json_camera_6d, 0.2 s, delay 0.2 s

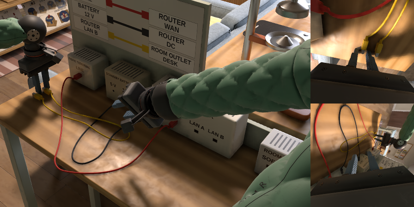R -82 15 954, -57 11 81, -65 -66 -37, 31. L -377 -55 1256, -2 80 59, -60 47 -65, 24. Base. Camera 721, 1 -80 -60
{"right": {"position": [-0.082, 0.015, 0.954], "rotation": [-0.497, 0.742, -0.449, -0.653, -0.661, -0.369], "gripper": 0.031}, "left": {"position": [-0.377, -0.055, 1.256], "rotation": [0.803, 0.365, -0.471, -0.596, 0.469, -0.652], "gripper": 0.024}, "base": [0.000, 0.000, 0.000]}

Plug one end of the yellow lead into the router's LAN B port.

{"right": {"position": [-0.082, 0.015, 0.954], "rotation": [-0.497, 0.742, -0.450, -0.653, -0.661, -0.369], "gripper": 0.031}, "left": {"position": [-0.377, -0.054, 1.256], "rotation": [0.803, 0.364, -0.471, -0.595, 0.470, -0.652], "gripper": 0.000}, "base": [0.000, 0.000, 0.000]}
